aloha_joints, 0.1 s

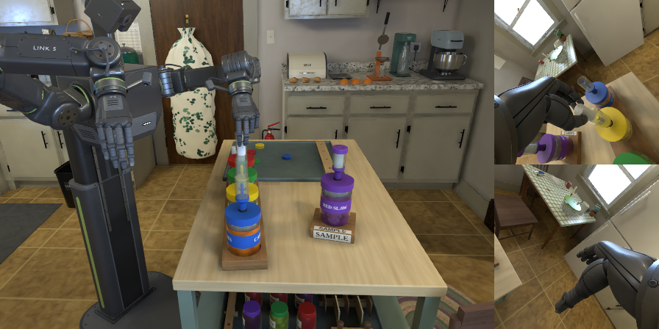R joints 157 54 -141 118 86 -81 89, 478 -310 1184, 0 0 -100, 79 -62 0, 81, tips 13 -10 103, 18 89 104, 3 90 105, -11 90 102, -24 88 86. L joints 98 25 -82 91 83 -67 23, 556 -14 1134, 0 1 -100, -70 72 0, 16, tips 13 -24 104, 20 -53 106, 5 -52 105, -9 -36 47, -18 -35 43. Torso joints 748. Base. Camera 1059 -750 1447, -51 77 -39, 84 54 -2
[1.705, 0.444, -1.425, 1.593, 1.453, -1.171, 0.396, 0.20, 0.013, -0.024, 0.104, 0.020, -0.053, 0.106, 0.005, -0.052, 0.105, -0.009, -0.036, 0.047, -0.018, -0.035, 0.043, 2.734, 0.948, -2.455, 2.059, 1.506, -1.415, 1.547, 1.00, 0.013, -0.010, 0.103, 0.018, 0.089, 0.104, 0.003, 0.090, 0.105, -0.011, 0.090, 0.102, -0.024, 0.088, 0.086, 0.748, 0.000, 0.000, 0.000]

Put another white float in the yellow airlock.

[1.696, 0.444, -1.428, 1.601, 1.441, -1.161, 0.404, 0.02, 0.014, -0.036, 0.101, 0.019, -0.046, 0.103, 0.005, -0.047, 0.104, -0.009, -0.036, 0.047, -0.018, -0.034, 0.044, 2.734, 0.950, -2.455, 2.059, 1.505, -1.415, 1.546, 1.00, 0.013, -0.010, 0.103, 0.018, 0.089, 0.104, 0.003, 0.090, 0.105, -0.011, 0.090, 0.102, -0.024, 0.088, 0.086, 0.748, 0.000, 0.000, 0.000]
